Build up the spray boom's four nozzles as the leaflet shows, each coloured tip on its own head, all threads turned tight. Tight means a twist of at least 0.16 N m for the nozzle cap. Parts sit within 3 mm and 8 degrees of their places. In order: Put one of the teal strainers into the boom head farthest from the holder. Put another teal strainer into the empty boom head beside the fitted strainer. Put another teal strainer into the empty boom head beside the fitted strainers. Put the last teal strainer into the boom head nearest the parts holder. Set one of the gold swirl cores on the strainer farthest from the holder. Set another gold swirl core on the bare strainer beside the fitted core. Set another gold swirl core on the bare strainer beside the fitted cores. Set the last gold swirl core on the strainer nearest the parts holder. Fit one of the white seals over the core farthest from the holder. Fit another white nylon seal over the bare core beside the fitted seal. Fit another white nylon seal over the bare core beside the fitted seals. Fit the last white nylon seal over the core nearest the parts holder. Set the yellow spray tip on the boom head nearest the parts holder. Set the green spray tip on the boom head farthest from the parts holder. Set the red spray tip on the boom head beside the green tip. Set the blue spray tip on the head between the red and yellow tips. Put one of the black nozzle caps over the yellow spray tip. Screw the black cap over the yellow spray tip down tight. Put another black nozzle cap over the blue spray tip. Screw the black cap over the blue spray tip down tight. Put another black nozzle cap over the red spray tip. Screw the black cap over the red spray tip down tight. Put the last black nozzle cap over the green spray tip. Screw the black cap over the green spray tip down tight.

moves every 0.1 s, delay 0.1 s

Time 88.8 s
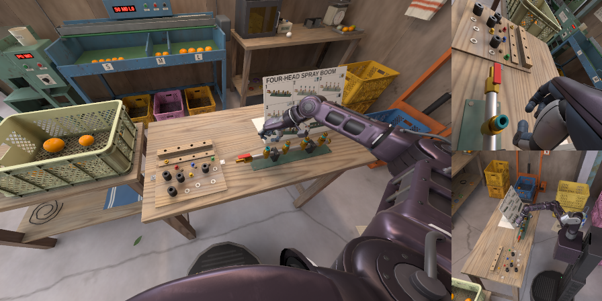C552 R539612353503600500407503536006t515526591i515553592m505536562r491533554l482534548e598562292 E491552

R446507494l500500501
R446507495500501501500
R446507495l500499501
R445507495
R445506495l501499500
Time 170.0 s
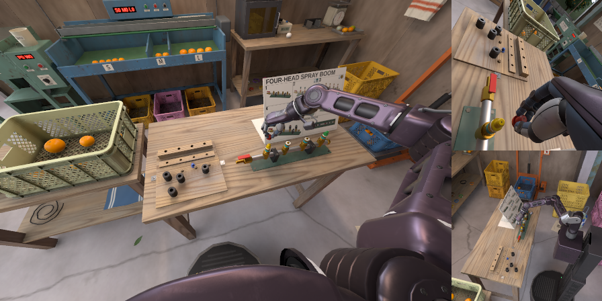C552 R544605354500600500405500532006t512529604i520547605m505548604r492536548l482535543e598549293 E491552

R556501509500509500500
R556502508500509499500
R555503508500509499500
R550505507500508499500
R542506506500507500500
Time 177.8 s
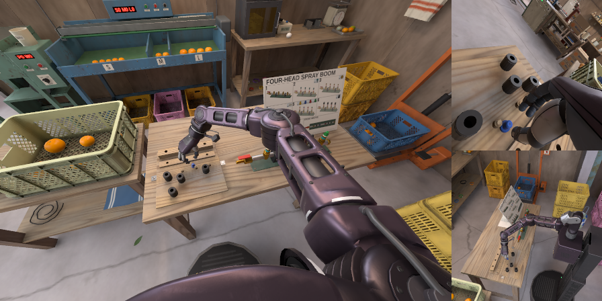C552 R463628342500600500416500446023t513522604i520556605m505557605r492534555l482533550e532565320 E491552

R500514498
R499516499
R499515499
R499512499
R499508499
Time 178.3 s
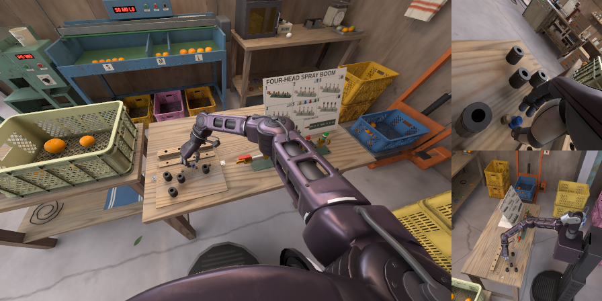C552 R463636341500600499416500446023t513522604i520556605m505557605r492534555l482533550e530571319 E491552

R500505499t500505500i500496500m501496500
R500502499
R500500499500499500500t500505500i500496500m500496500
Rt500504500i500496500m500496500
Rt500504500i500496500m500496500
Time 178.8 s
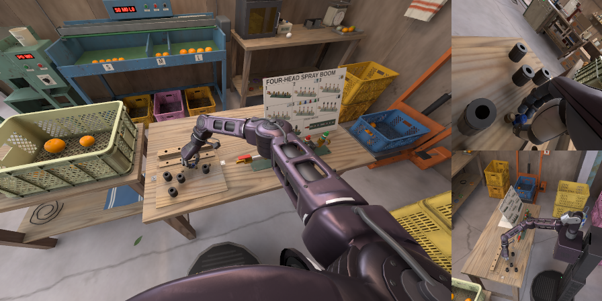C552 R463638341500600499417500445013t513527604i520552605m505553605r492534555l482533550e530572319 E491552

Rt500504500i500495500m500496500
Rt500504500i500495500m500496500
Rt499500500i500499500m500496500
Rt500504499i499499500m500499500
R499499499t501509497i499497499m500498499r500500499l500500499
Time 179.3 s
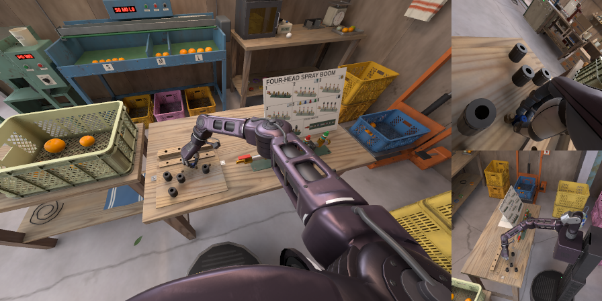C552 R463637341500600499417500445007t513528605i520548606m505548605r492534555l482533550e530572319 E491552

R499492499r500500497l501500498
R499484499t501509497i499495498m500496498
R501473499501501500500l501500498e510481506
R504467499500503500500r500500498l500500498e516476506
R518466502500506500500t500508498r500500498l500500498e530476505
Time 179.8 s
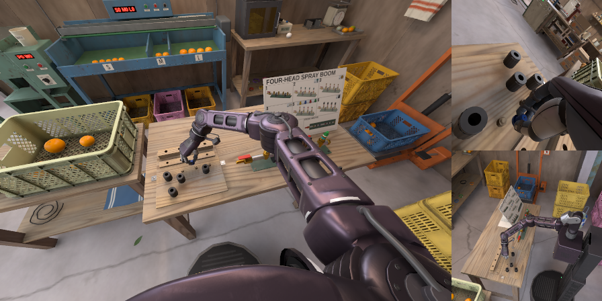C552 R463629341500600500416500446005t513530604i520548606m506549605r492533552l483533547e532568320 E491552

R532471503500509500500e542479503
R545477505500512500500m499496498r500501498l500501498e551481499
R552483505499513500500t501510497i499494498e553484494
R554485506499513500500t501511496m499495498r499501498
R554485506500513500500l500501499
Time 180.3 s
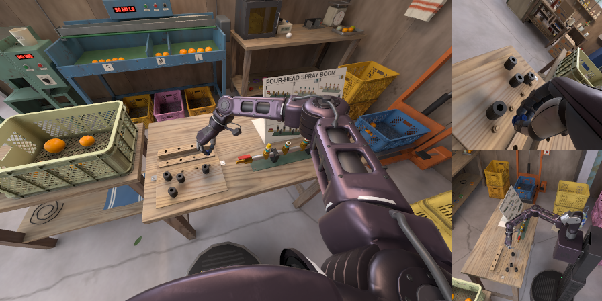C552 R486616344500600500406500465005t513531605i520548605m505548605r492534549l482534544e559556319 E491552

R554485506500513500500
R553485506500513500500r500501499l500501499e544488480
R554485506500513499500
R553486506500513499500
R554486506500513500500
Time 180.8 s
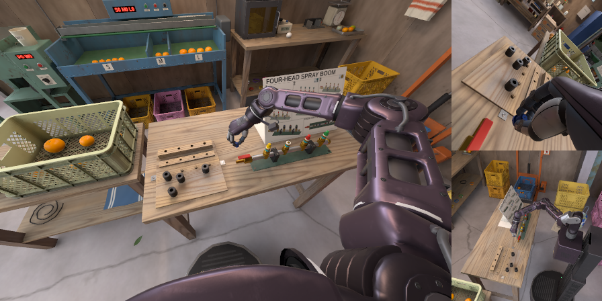C552 R513609348500600500401500486004t513531604i520548605m505548605r492535548l482535543e579550310 E491552

R554488507500513500500e531496474
R555492506499513499500e527495474
R555495506499513499500e524497475
R556498507500513500500e522501475
R554500507500513500500e518502478
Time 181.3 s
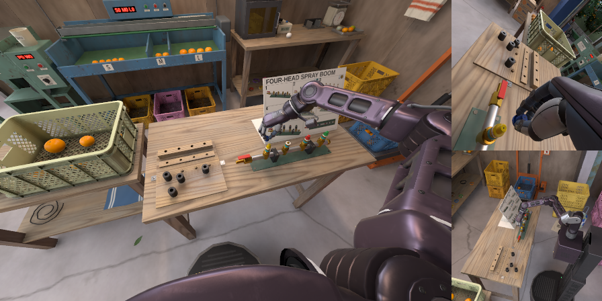C552 R542605352500600500401500510004t513531604i520548605m505548605r492535548l482535543e595549297 E491552

R549504506500512499500e513503483
R542508505500510499500e509504487
R527511503500507499500
R513511501500505499500
R503507500
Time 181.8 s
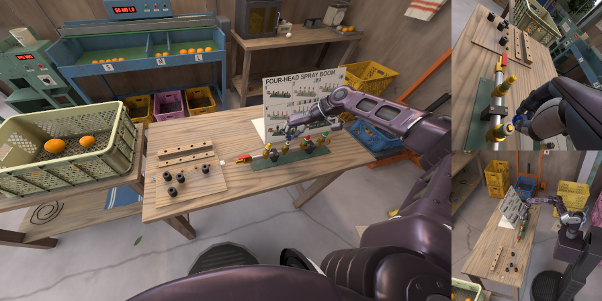C552 R563609355500600499404500529004t513531604i520548605m505548605r492535548l482535543e601551288 E491552

hold
hold
Rt500510497i499493498r500501499
hold
hold
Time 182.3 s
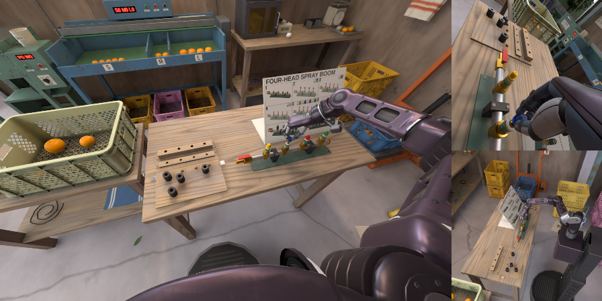C552 R563610355501600500404501529004t512531604i520547606m505548605r492536547l482535543e602551288 E491552

hold
hold
hold
R499502499500500502500
R499504498
R500506498501500502500
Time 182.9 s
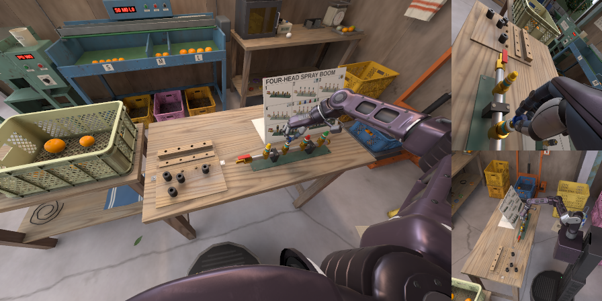C552 R563610355499600499404499529004t512531604i521547605m505548605r492536547l482535543e602551288 E491552

R500507499m500494497
R500506499500500500500
R499503499
R499501499
hold
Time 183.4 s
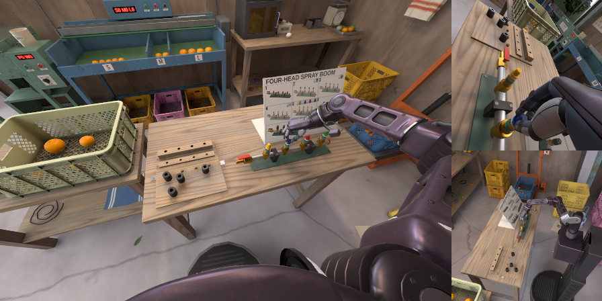C552 R564613355498600500404498529004t512531605i521547605m505548605r492536547l482535543e602553288 E491552

Rt501509497i498495498m500495498
Rt501507498i498496498m500496498
Rr500500501
hold
Rl500500501
R499501499
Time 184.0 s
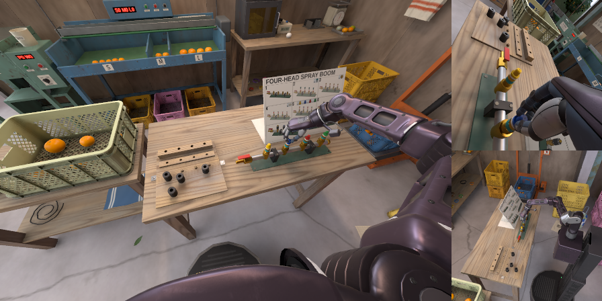C552 R564613355498600500404498529005t512530605i520547605m505548605r492536548l482535544e602553288 E491552

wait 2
Rt501507498i499497499m500497499
Rt500502500i500499500m500499500
R500501499500499500500t500499500i500501500m500501500
Rt500497500i500503500m500503500
R499500500500499500500t500495500i500505500m500505500
R499498500500499500500t500498500i500502500m500502500r500500501l500500501
R499492499t500493500i500507500m500507500r500498502l500499502
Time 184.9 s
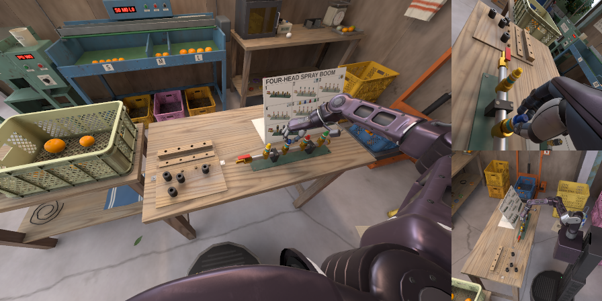C552 R564613355498600500404498527013t512526605i520552605m505552605r492536548l481535544e601553289 E491552

R498486499t500488499i500513500m500512500r500499503l500499502
R492480498500497500500r500498505l501498504
R484479496500494500500r500499504
R470484494500491499500t501497500m501503500r500499504
R457492491500489499500r500500502l500500502e492495512
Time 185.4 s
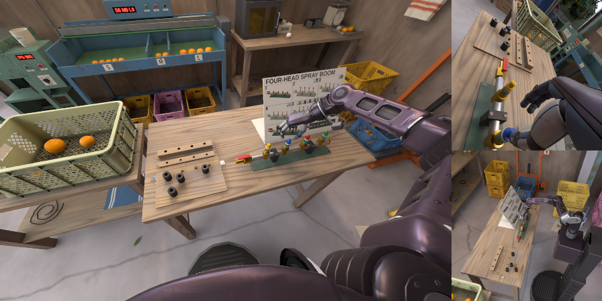C552 R559605354498600500402498522037t512515604i520564605m505564605r492534554l482533548e601551289 E491552

R449498489500487500500e489496516
R446503488500486500500e486499519
R447506488500486500500e483501521
R447507488500486500500e480502522
R448511488500486500500e477502523
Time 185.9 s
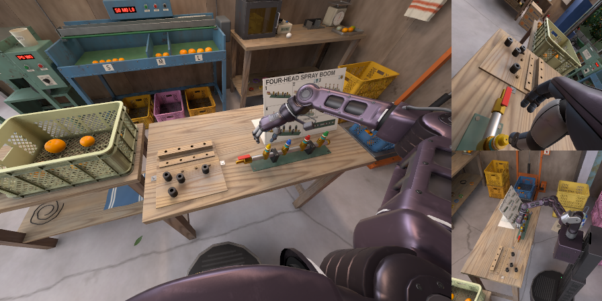C552 R533606348499600500400499498038t513514604i520564605m506565605r492534555l482533550e595550297 E491552

R448515488500486500500
R448516488500487500500
R448517488500487500500
R449517488501486500500e463509523
R450517489501486500500e462509520
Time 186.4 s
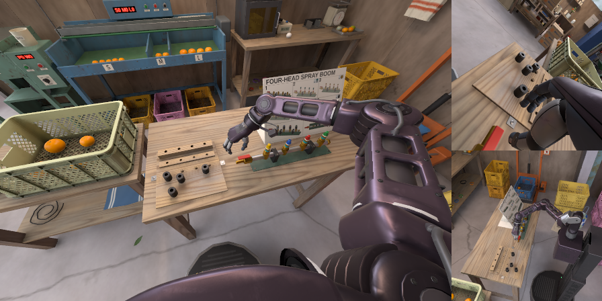C552 R506614342500600499404500473038t513514604i520564605m506565605r492534555l482533550e579553310 E491552

R450517488501486500500e458510519
R450517488500487500500
R455517490500488500500
R463516491500490500500
R475514493501492500500
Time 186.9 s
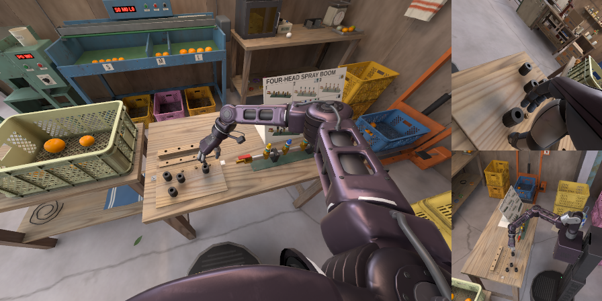C552 R482623337500600499413500451038t513514604i520564605m506565605r492534555l482533550e557559319 E491552

R487511496501495500500
R495507498
hold
hold
R499499499
hold
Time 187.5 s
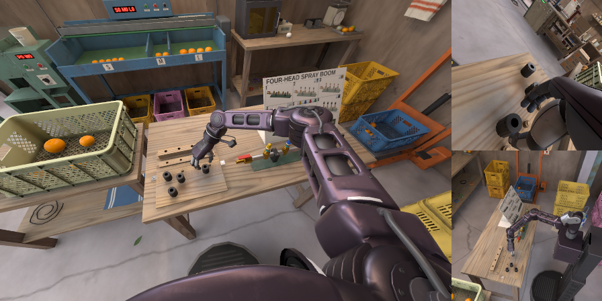C552 R477627335500600500416500446038t513514604i520564605m506565605r492534555l482533550e549563320 E491552

hold
R500503499
R500507499
R500510499
R500511499
R499511499e497504499
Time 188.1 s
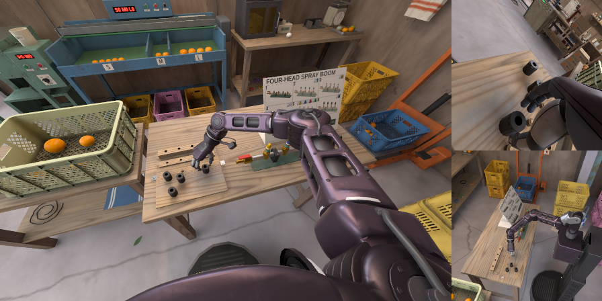C552 R477631335500600500416500446038t513514604i520564605m506565605r492534555l482533550e549565320 E491552

R499509499e496503500
R499506499
R499503499t500505500i500495500m500496500
R499501499500499500500
Rt500505500i500495500m500496500
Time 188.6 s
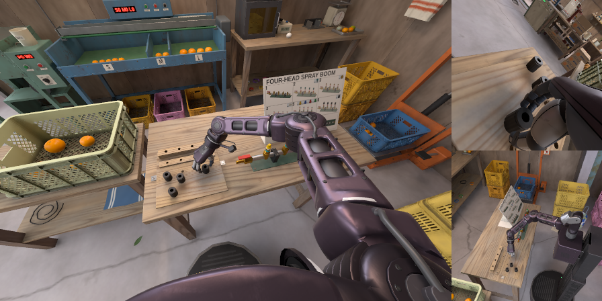C552 R477635335500600500416500445032t513517604i520561605m506562605r492534555l482533550e548567320 E491552

Rt500504500i500495500m500496500
Rt500504500i500495500m500496500
Rt500499500i500499500m500496500
Rm500496500
Rm500495500
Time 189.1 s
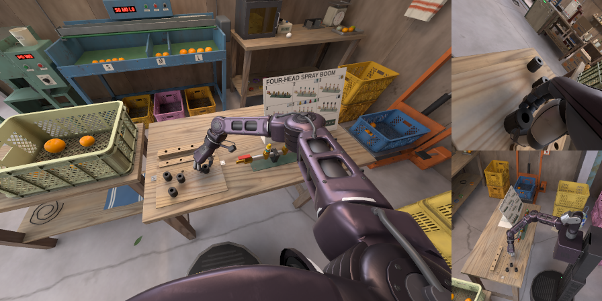C552 R477635335500600500417500445027t513518605i520558606m506557605r492534555l482533550e548567320 E491552

Rt500505499i500497499m500499499
R499498499t500512498i499494499m499498499r500500498l500500498
R499493499l501500498
R501486499t501512498i499494499m500496499r500500497
R507477500t501513497i499492498m500494498l501501498
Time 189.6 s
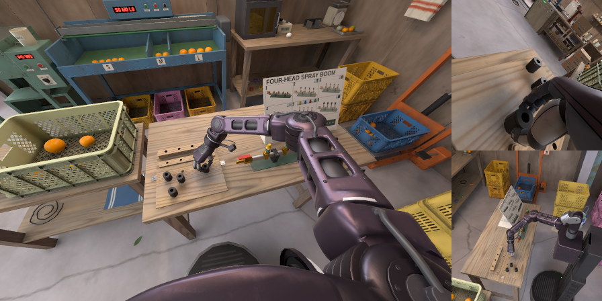C552 R477633335500600500417500445024t512520604i520557606m505557605r492534553l482533548e548567320 E491552

R516472502t501514497r500500498
R529472505t501515496i499490497m500493497r500500498l500500498e527482497
R540475508r500500498l500500498e533481494
R546477509t502516496m500493498r500500498
R548479509t502518495i499489497m500492497r500500498l500500498
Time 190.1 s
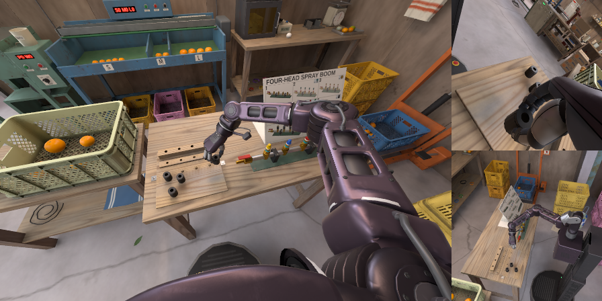C552 R491620338500600500416500445023t512520604i520556605m505556605r492534550l482534545e559558319 E491552

R548481509t502520494i499488497m499491497r500501498
R547481509t502521494l500501498
R548481509e527489486
R548481509r499501499
R548481509
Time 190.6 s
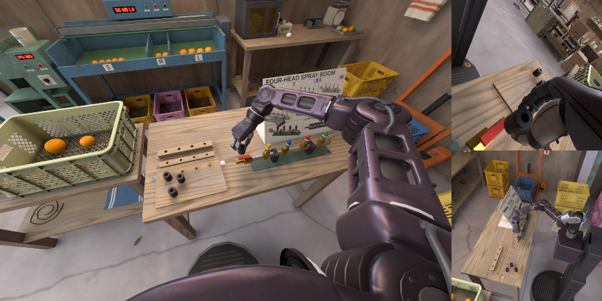C552 R519610344500600500416500445022t512521604i520556606m505555605r492535548l482535543e579553310 E491552

R547482508t503519494m500492497l500501500
R542485508t503521493i498488496m500491497r500501499
R536490507
R524497505t502518495i498489497m500493498e502479497
R514502502t502515496i498491497m500494498e501490498
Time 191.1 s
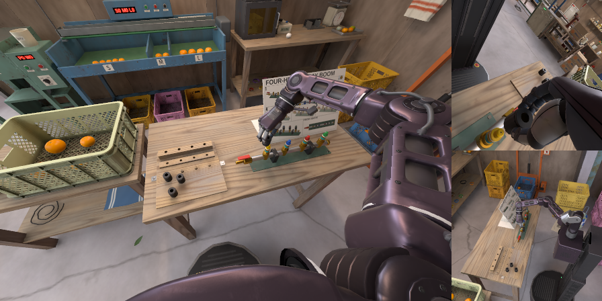C552 R540603349500600500417500445022t513521604i520556606m505555605r491536547l482535543e585546306 E491552

R505503501e500498499
R501501500e499499501
Rt501515496
hold
hold
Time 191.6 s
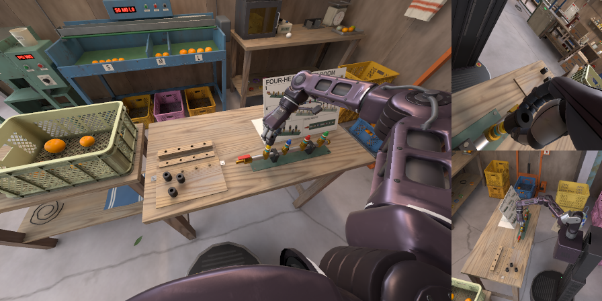C552 R541604349500600500417500445023t513520604i519556605m505555605r491536547l482535543e585545306 E491552

R499502498500501500500
R498506498
R499509499
R499510499
R499510499
R499510499
